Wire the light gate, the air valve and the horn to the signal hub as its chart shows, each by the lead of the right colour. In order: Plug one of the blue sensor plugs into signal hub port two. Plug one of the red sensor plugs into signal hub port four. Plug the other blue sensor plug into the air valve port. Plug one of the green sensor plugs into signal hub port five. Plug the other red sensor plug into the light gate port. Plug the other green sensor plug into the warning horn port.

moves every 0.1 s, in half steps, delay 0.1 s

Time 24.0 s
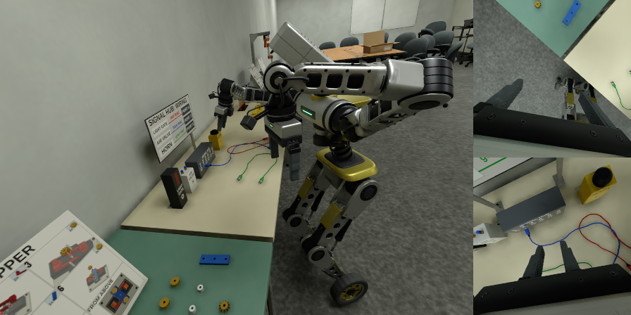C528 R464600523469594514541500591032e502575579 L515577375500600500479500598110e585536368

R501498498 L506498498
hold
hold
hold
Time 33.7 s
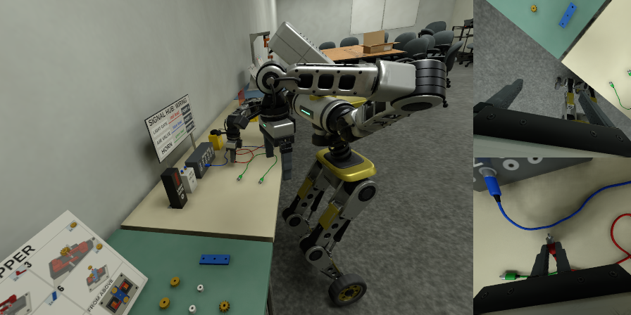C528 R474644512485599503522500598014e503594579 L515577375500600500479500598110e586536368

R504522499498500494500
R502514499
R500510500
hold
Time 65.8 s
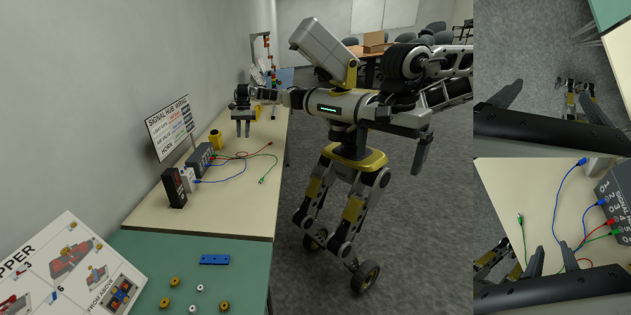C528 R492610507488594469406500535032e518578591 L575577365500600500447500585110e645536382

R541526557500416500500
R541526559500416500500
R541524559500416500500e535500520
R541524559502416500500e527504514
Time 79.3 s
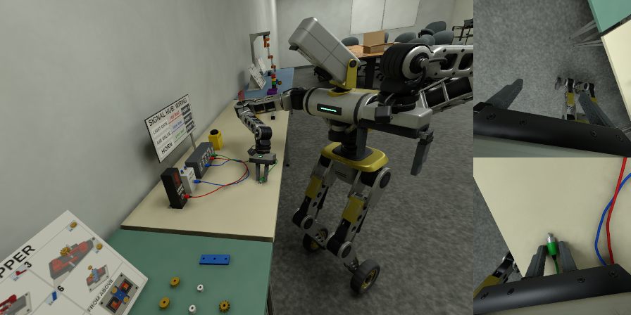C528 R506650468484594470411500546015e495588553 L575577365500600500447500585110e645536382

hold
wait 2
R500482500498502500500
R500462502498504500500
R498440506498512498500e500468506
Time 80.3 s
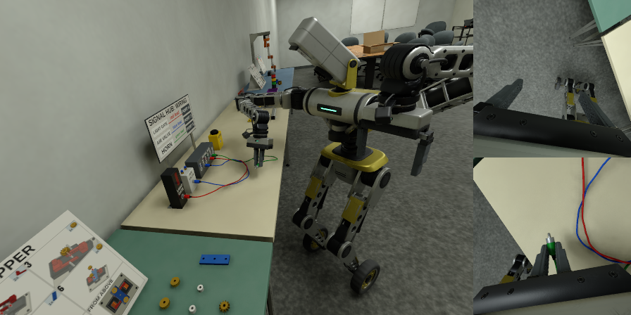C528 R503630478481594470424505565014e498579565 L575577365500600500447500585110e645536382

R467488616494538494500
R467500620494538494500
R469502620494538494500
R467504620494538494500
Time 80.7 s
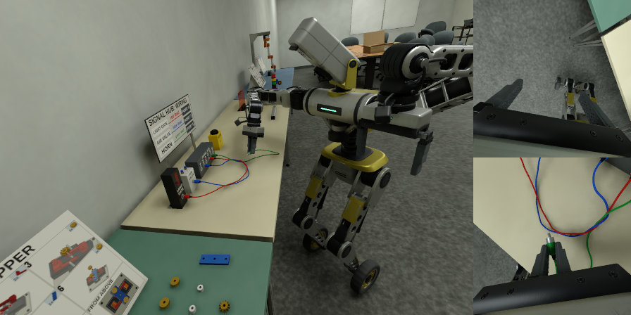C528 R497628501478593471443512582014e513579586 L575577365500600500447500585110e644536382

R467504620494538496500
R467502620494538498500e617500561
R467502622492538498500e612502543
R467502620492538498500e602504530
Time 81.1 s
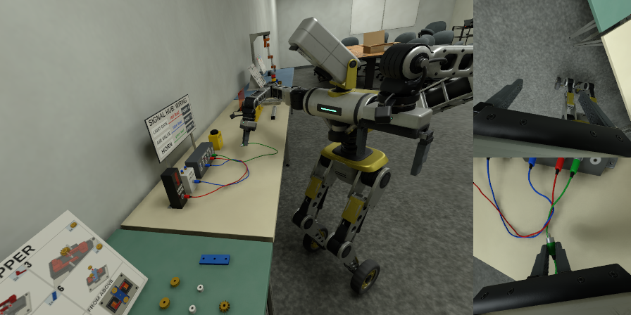C528 R489629531472592473473519594014e545579605 L575577365500600500447500585110e645536382

R467504620492538498500e587502517
R463506618492538498500e568504510
R455510613492536500500e546504505
R442524599494536500500e512504501
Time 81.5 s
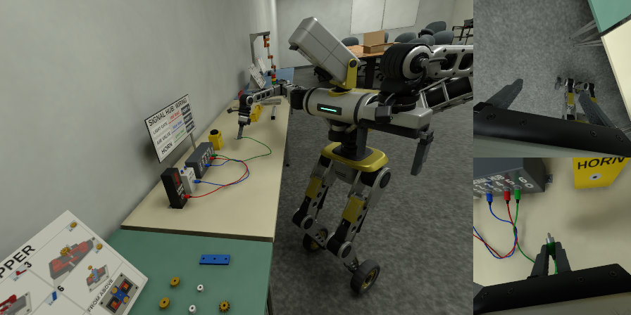C528 R482630554467591475498525597014e559579608 L576577365500600500447500585110e645536382

R431534578494534502500
R431538550496526502500
R440536528498516500500
R455528513500508500500
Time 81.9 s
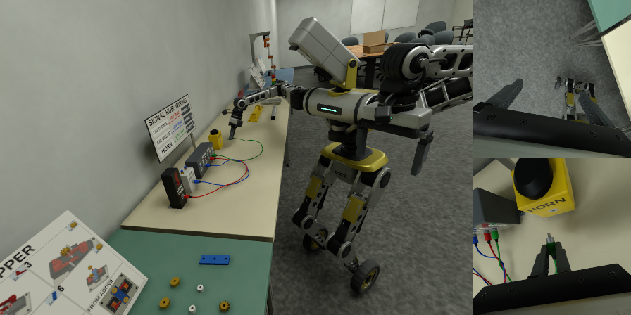C528 R468637570462590479519530594014e557580607 L575577365500600500447500585110e645536382

R470520504
R484510501
hold
hold
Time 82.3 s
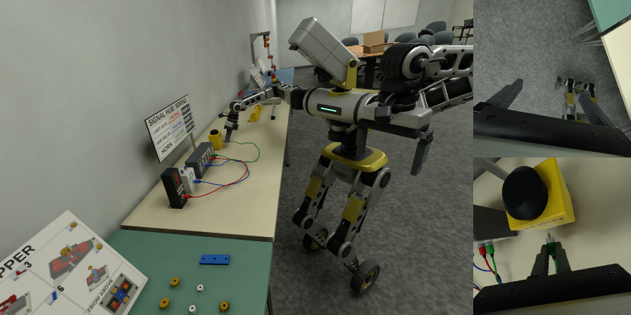C528 R462641571462590480521530593014e550580606 L575577365500600500447500585110e645536382

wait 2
R498500508500502502500
R493500516
R489500515
R484500507
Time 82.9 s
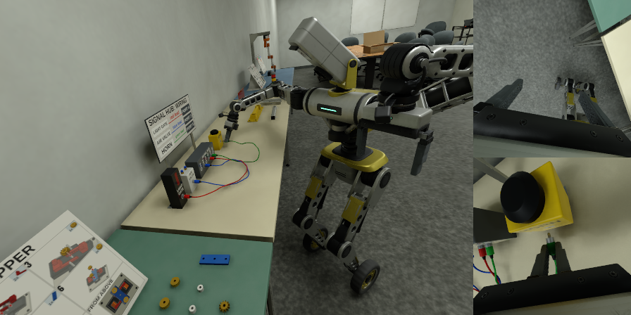C528 R461641573461590480522530593014e550580606 L575577365500600500447500585110e645536382

R480500503
R478500503
R476500505
R472500506
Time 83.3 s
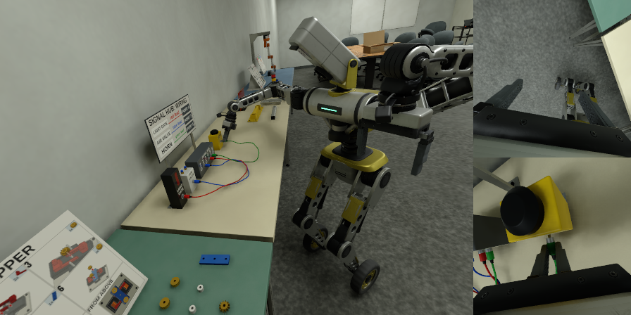C528 R458640574462590480522530593014e547580606 L576577365500600500447500585110e645536382

R474500504
hold
hold
R494500502
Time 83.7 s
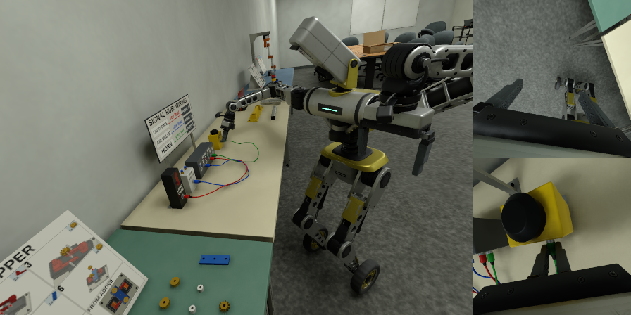C528 R457640574463591480522530593014e546580605 L576577365499600500447500585110e645536382

R504502498
R506500498
hold
hold
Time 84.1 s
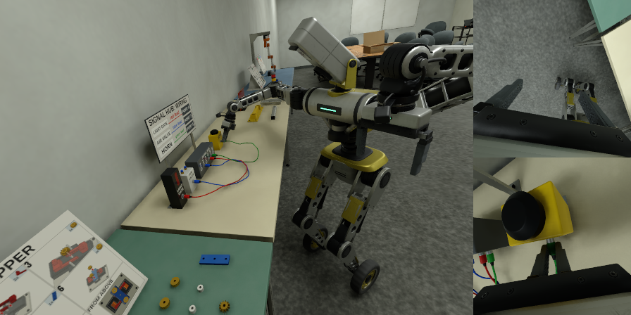C528 R457641574460590480522530593014e547580606 L575577365500600500447500585110e644536382

R502500498500498500511
R500500498
hold
hold
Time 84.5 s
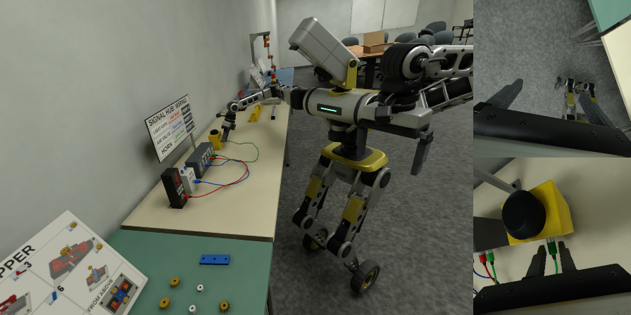C528 R457641574460590480521530593025e547580606 L575577365500600500447500585110e645536382

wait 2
R506488504e506508500
R512472507
R521450509504502498500
R530430508510500497540
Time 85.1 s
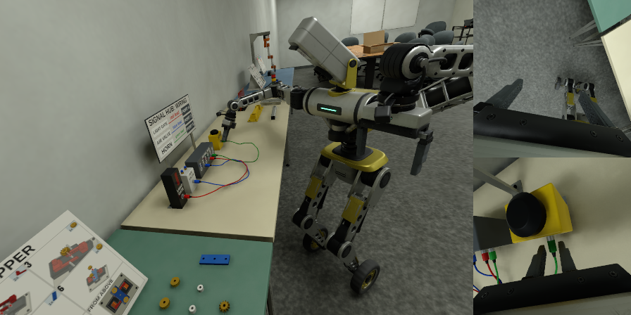C528 R458638575460590480521530593025e549581606 L575577365500600500447500585110e645535382

R534410504514500497540
R538396498516500495540e508496502
R539388492518500495500e492498500
R535388488518500495500
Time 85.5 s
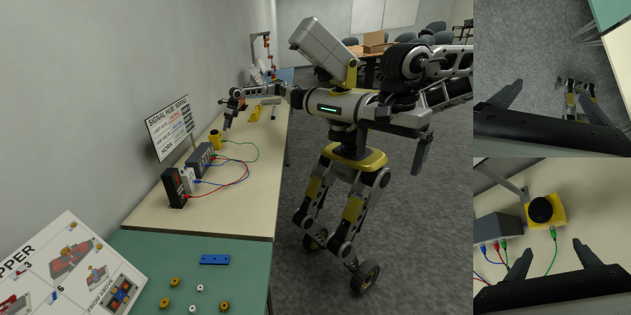C528 R466619576462592489522520595080e553579607 L575577365500600500447500585110e645535382

R533394486518500495500
R531402488516500495500
R527416490512500497500
R521434491510500497500e469480488
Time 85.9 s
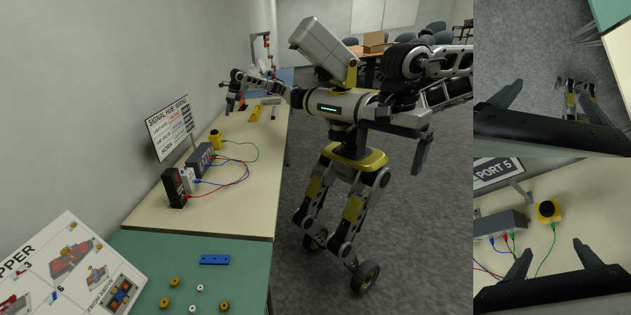C528 R473595573465594502523506597080e547577605 L575577365500600500447500585110e645535382

R512456493508500496500e480478493
R508472494e486490495
R504486498e494496498
hold
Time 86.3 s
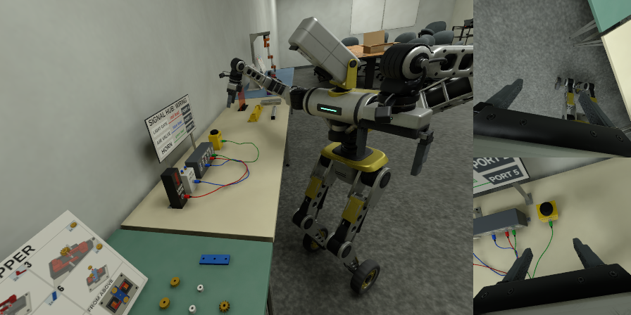C528 R477584572467594507523501597080e542574604 L575577365500600500447500585110e645535382

hold
hold
hold
hold
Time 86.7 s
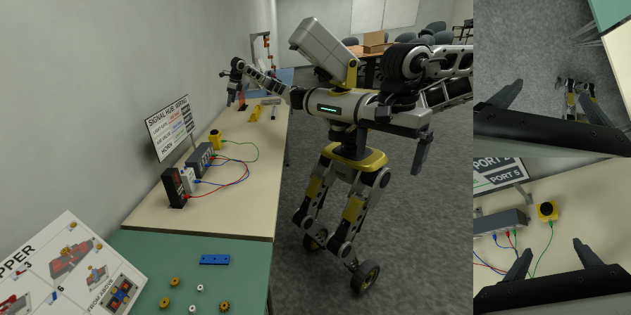C528 R477584572467594507523501597080e542573604 L575577365500600500447500585110e645535382

hold
hold
hold
hold
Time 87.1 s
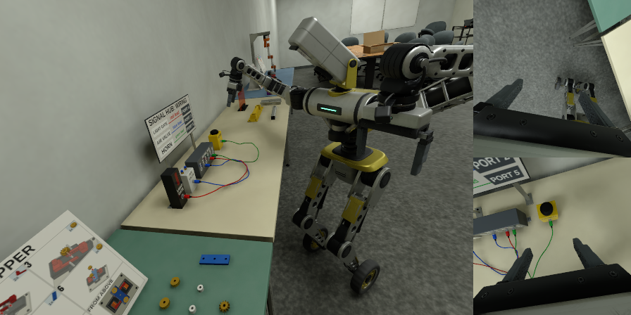C528 R477584572467594507523501597080e542574604 L575577365500600500447500585110e645535382

done
